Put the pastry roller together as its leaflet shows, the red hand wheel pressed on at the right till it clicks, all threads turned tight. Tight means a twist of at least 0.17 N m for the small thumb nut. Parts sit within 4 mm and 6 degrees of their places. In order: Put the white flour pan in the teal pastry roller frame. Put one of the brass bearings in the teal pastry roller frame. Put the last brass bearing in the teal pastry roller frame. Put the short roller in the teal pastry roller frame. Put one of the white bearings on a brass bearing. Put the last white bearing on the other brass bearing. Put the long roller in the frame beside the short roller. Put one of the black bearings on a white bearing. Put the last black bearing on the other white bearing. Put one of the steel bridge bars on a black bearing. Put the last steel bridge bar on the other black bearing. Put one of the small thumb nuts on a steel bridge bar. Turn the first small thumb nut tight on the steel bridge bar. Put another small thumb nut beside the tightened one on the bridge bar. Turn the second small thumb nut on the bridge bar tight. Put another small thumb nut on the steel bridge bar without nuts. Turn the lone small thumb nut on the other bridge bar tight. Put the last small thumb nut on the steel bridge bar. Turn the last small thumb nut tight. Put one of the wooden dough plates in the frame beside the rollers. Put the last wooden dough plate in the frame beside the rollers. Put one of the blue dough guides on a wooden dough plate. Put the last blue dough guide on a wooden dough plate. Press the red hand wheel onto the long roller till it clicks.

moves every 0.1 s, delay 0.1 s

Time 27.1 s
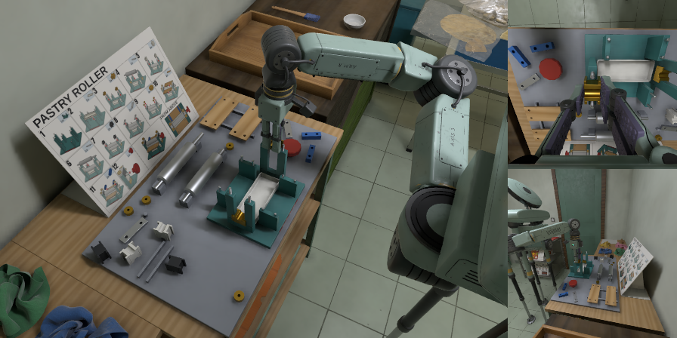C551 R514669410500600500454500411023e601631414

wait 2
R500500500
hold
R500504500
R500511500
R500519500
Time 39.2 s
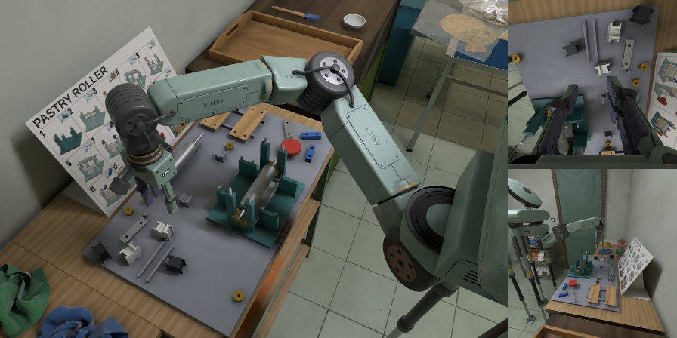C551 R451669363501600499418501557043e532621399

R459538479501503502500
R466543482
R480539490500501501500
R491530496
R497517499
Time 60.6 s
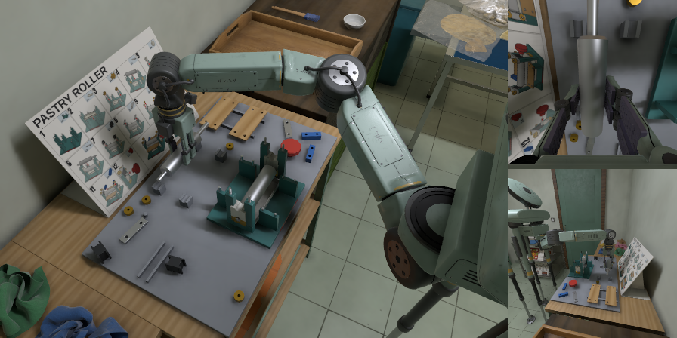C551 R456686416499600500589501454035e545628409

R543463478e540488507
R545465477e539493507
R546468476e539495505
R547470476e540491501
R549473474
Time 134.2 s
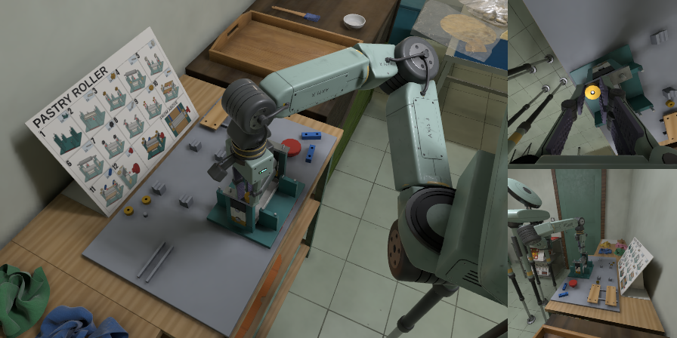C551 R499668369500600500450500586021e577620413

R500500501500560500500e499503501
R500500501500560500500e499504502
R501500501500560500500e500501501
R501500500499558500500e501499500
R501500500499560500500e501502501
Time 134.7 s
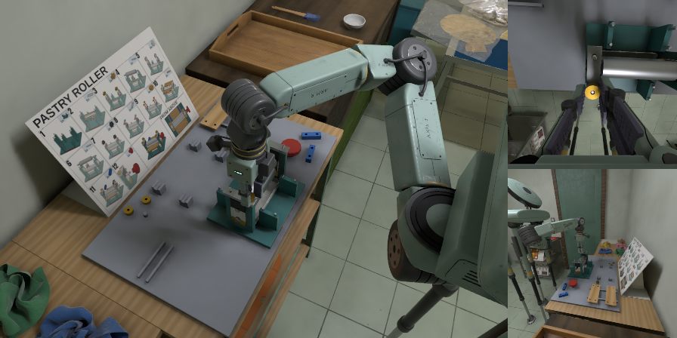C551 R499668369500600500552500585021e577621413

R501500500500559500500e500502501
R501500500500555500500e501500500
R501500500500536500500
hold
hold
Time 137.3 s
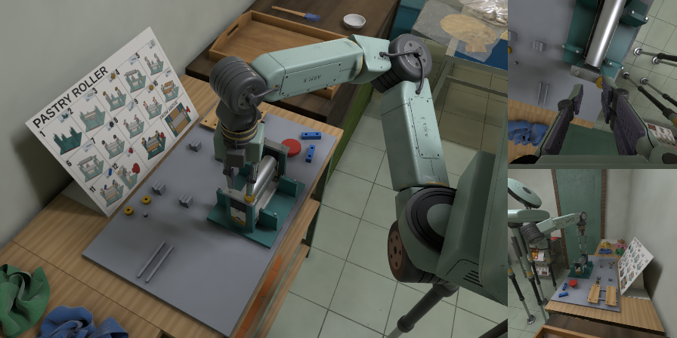C551 R492658371500600500599500489028e571618411

R445523509501475500500
R446527509501475501500
R447528509501475501500
R447529510500475501500
R447531509500475501500
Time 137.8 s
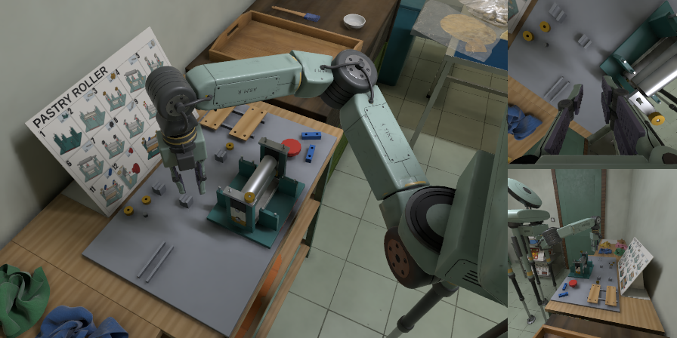C551 R465668376501600500595499533028e546627409

R448533509501476502506
R450533509501477502500
R450533509501477501500
R451534509501478501500
R456533508501480502500
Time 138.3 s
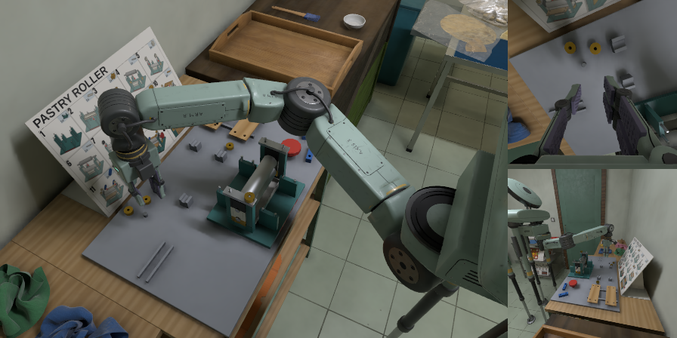C551 R438685381501600499572500569034e524638401

R467529506501484502500
R479522504501490501500
R489513502500495501500
hold
hold
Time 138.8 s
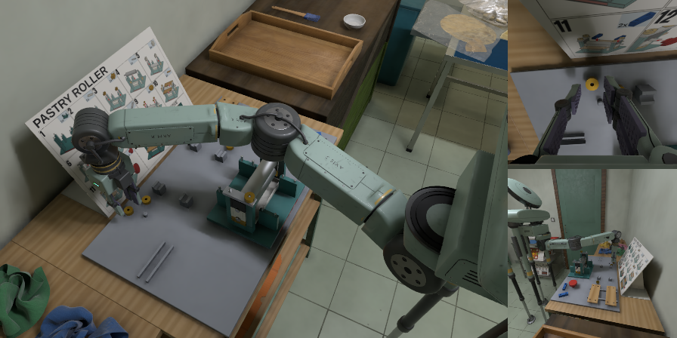C551 R423697383501600499553500585034e512645391

hold
R500507500
R500513500
R500515500501501500500
R500512500
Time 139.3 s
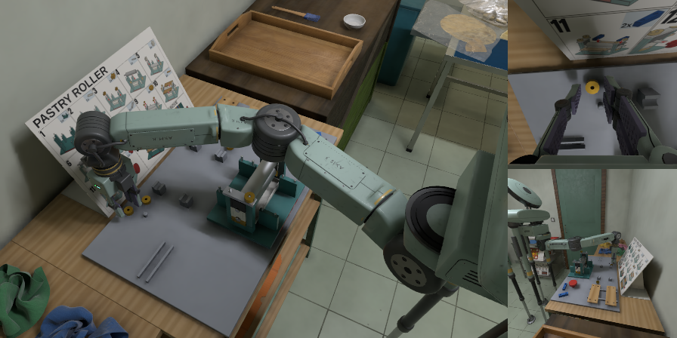C551 R423700383500600500553500585034e512646392

R500507500
hold
hold
hold
R500500499500500500482
hold
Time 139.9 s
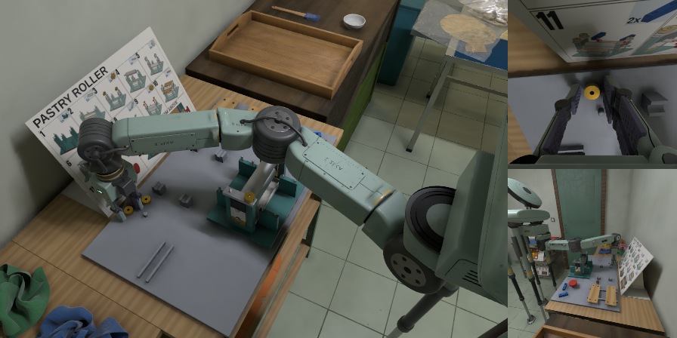C551 R423703383500600501554499584034e513648392

R500500500
hold
hold
hold
R500500500500500500494
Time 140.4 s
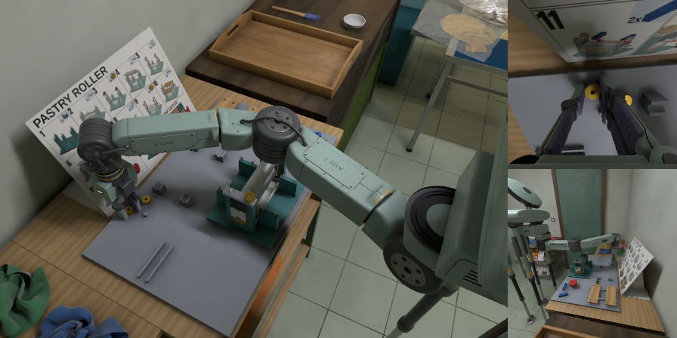C551 R423704383500600501554499584021e513648392

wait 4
R503490500500496500500
R506480499500491500500
R514474498500481500500
R522476497499471500500
R527476498499464500500e523493519
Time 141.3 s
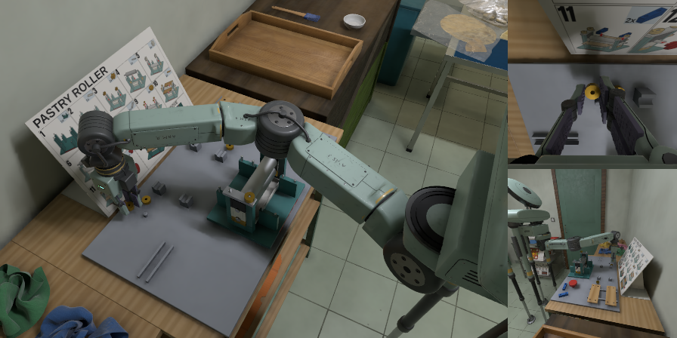C551 R426697383500600501542499591021e515645394

R528477497500462499500
R528479496500462499500
R528479496500462499500
R528479497500463499500
R528479497500462499500e522487511
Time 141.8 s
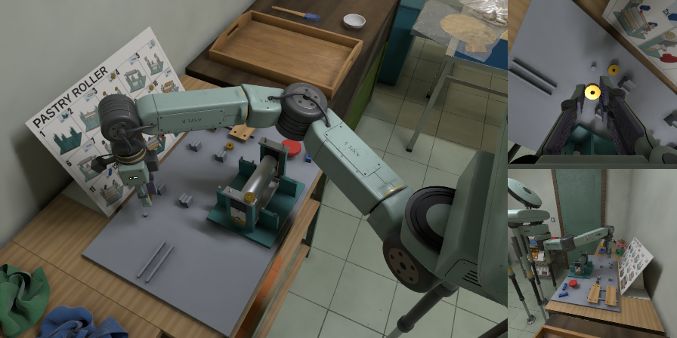C551 R440685381499600501477499597021e527640403

R527481496499462499500e522483509
R528481496500462499500
R528482497500463499500
R527483497500463499500e521489507
R527483497500462499500e523485506
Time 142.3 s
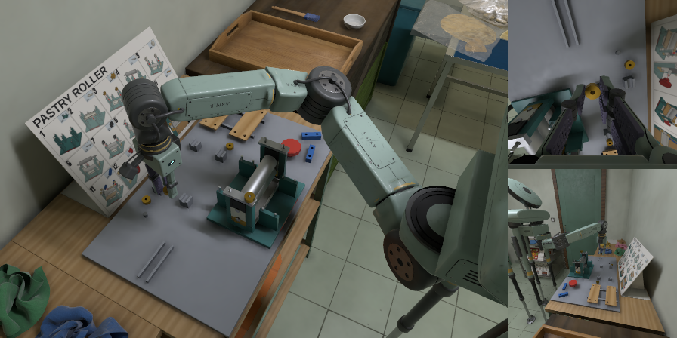C551 R454675379499600501421499561021e538634408

R527483496500463499500e521490506
R527483496499463499500
R527485497499463499500e520493505
R528486497500462499500e523489504
R528486497500462499500e521495505
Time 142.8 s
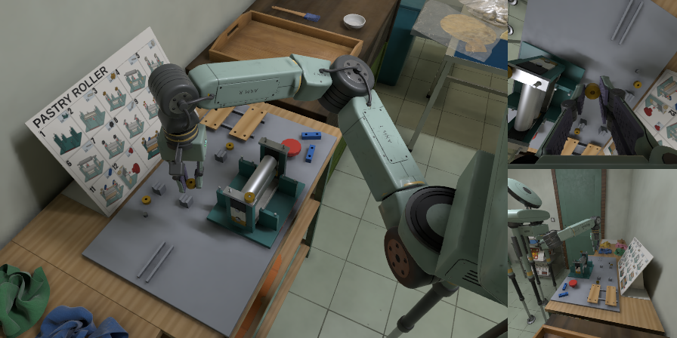C551 R469667377499600500400499498021e549629411

R528487497500462499500e521495504
R527491497500464499500e522493503
R526494496500465499500e519500505
R524498497500467500500e518501504
R517506498500476499500e517498502
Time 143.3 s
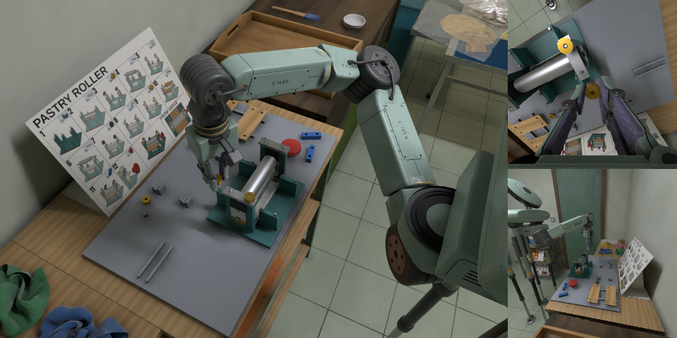C551 R483661375499600501424500436021e561626414

R510510499500486499500e512500502
R505508499500493499500e505502502
hold
hold
hold
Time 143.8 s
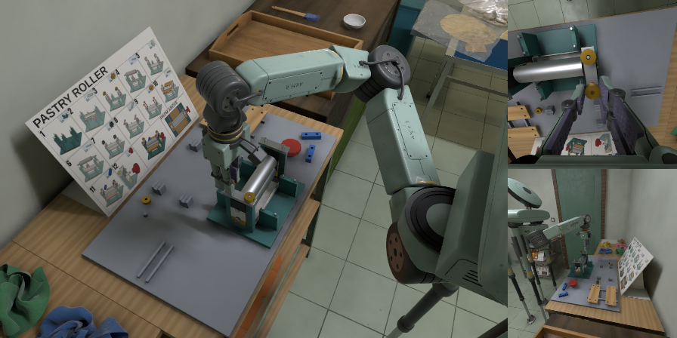C551 R489664375500600501442501418021e566626415

R499501500
R499502501
R500504501499500500500
R500505501
R500505500
R500505500
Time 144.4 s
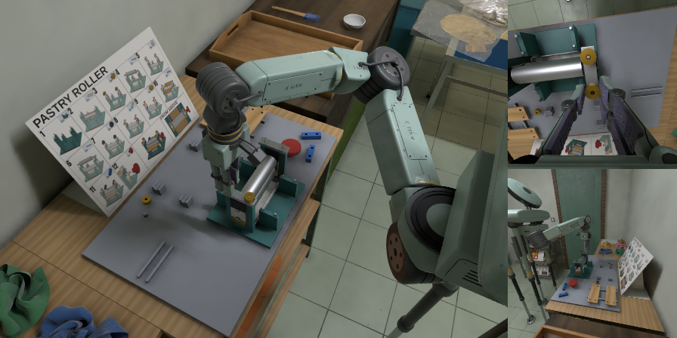C551 R488665375500600500442500418021e566628415

R500505500
R500505500
R500504500
R500502500
hold
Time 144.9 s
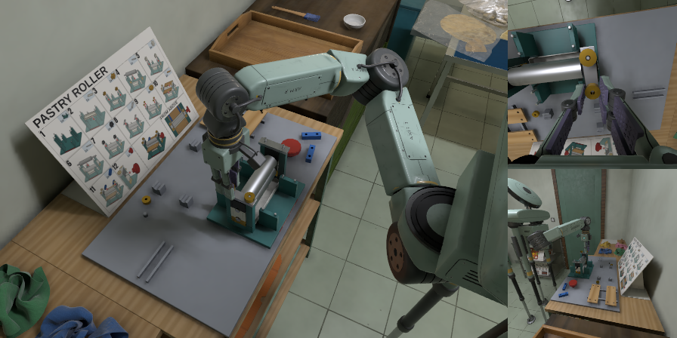C551 R488668375500600500442500418021e566629415

hold
R500501500500524500500
R500501500500549500500
R500501500500561500500
R500501500500561500500e508484494
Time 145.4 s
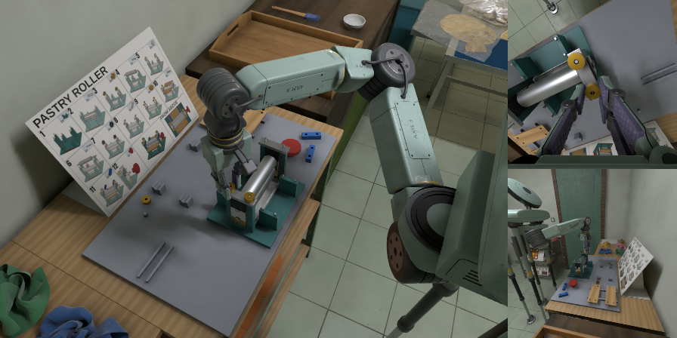C551 R489668375500600500413500451021e568625414

R500501500500561500500e503495498
R500501500500560500500e502499500
R500501500500560500500e501501501
R500501500500561500500e501500500
R500501500500560500500e500501500
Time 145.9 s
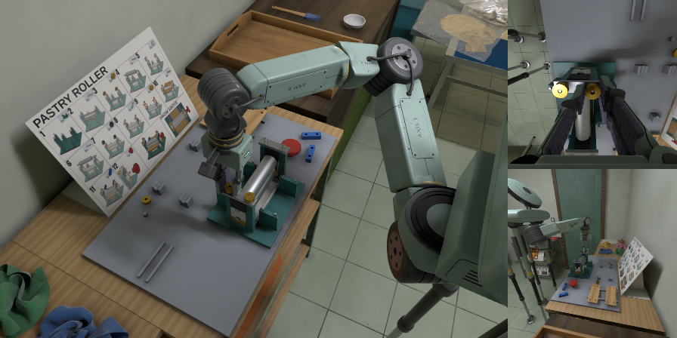C551 R489668375500600500417500556021e570621413

R500501500500560500500e500502501
R500501500500562500500e500500500
R500501500500560500500e500501501
R500501500500561500500e500500500
R500501500500560500500e501499500
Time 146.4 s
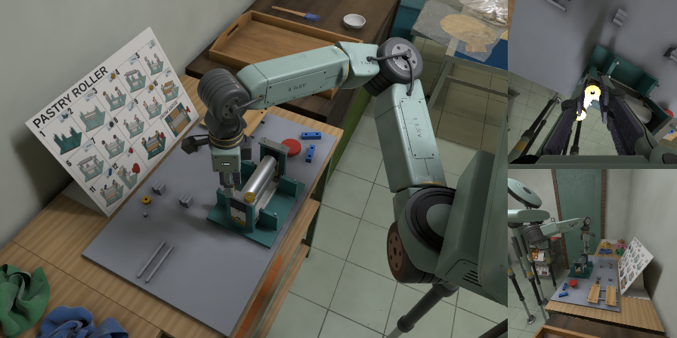C551 R488668375500600500511500599021e570621412

R500501500499560500500e500503501
R500501500499561500500e501500500
R500501500500561500500e501499500
R500501500500560500500e499504502
R500501500499560500500e500501500
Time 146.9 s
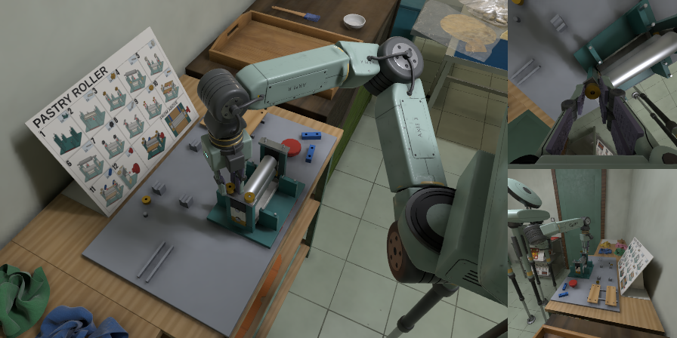C551 R488668375500600500594500535021e570620412

R500500500499561500500e500500500
R500500500500561500500
R500500500500557500510e504488495
R500500500500537500506
R500500500500513500500
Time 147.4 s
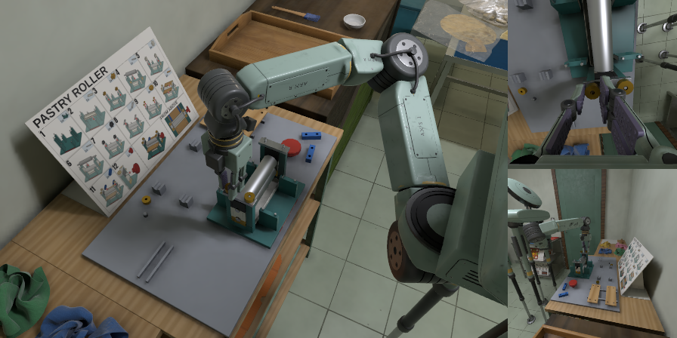C551 R488668375500600500578500437024e571617411

R501500500500481500500e496512505
R501500500500456500500
R500500500500444500500
R499500500500442500500
R500500500500441500500e491519506
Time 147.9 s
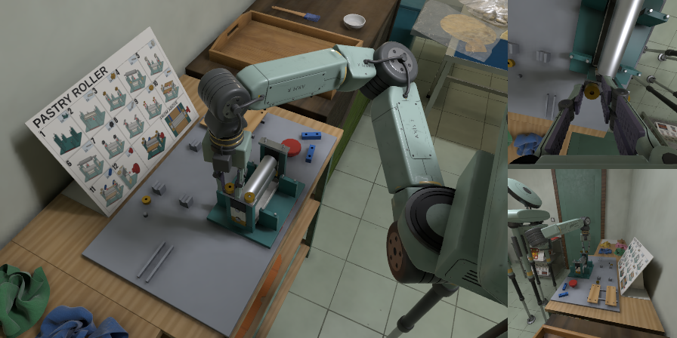C551 R489668375499600500599500489027e569624414

R500500500501442500500e495510503
R500500500501443500500e499500500
R500500500500442500500e499501500
R500500500500441500500e501497499
R500500500500441500500
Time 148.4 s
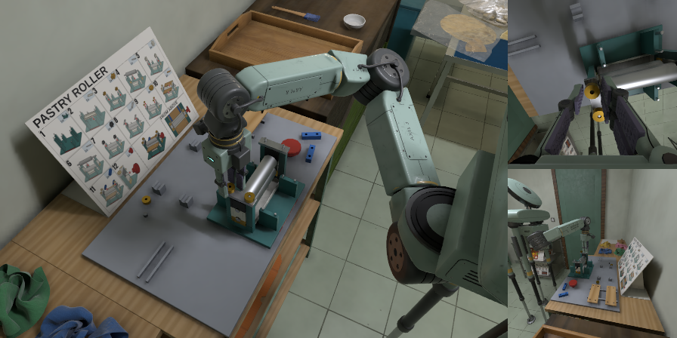C551 R489668375500600500559500581027e566629415

R500500500500442500500e500500500
R500501500500442500500e501499500
R500500500501441500500e501497499
R500500500500441500500e501497499
R500500500500441500500e500500500
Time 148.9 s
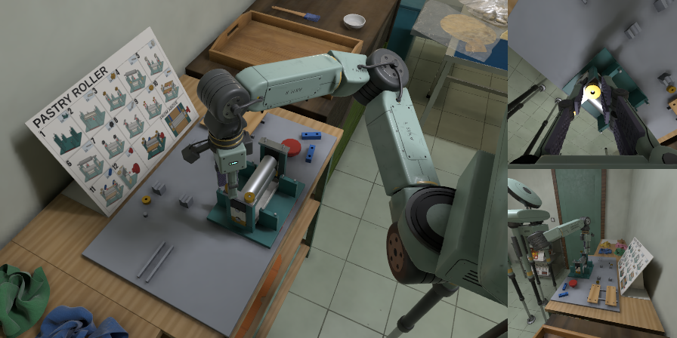C551 R489668375500600500458500591027e566629415

R500500500500442500500e501498500
R500500500500442500500e499504501
R500500500500441500500e500500500
R500500500500442500500e499501500
R500500500500442500500e501498500
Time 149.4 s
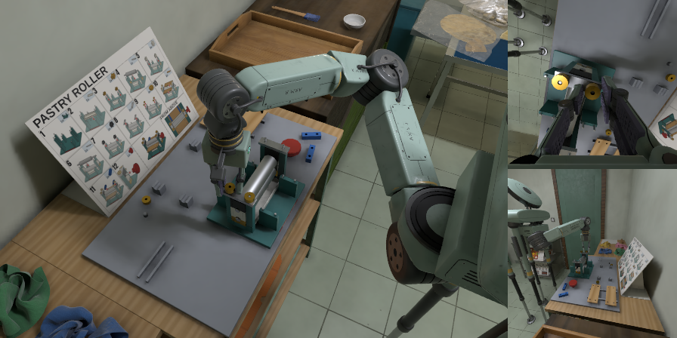C551 R488668375500600500400500508027e566629415

R500500500500442500500e501500500
R500500500500442500500e500500500
R500500500500441500500e501497499
R500500500500442500500e499502501
R500500500500441500500e500500500
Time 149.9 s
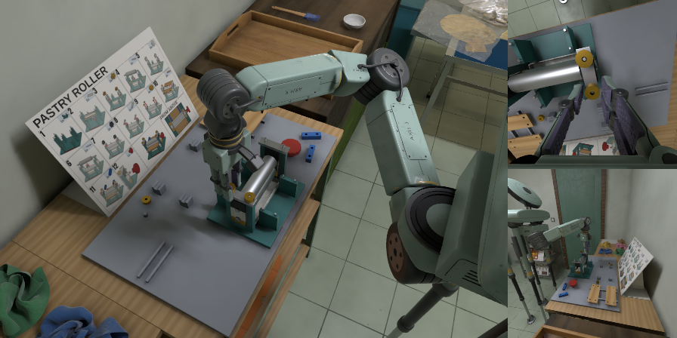C551 R489668375500600500444500417027e566629415

R500500500500446501489e499502500
R500500501500465501500
R500500500500486500500
hold
hold
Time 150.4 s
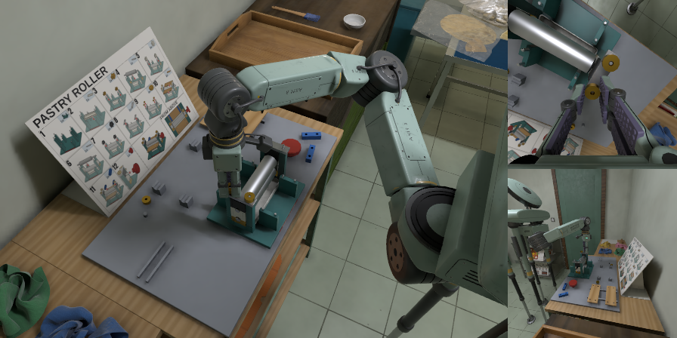C551 R489668375500600500504500400021e566630416

R500500500500501500493
R500500500500500500504
hold
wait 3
R500500500500524500500
R500500500500547500500
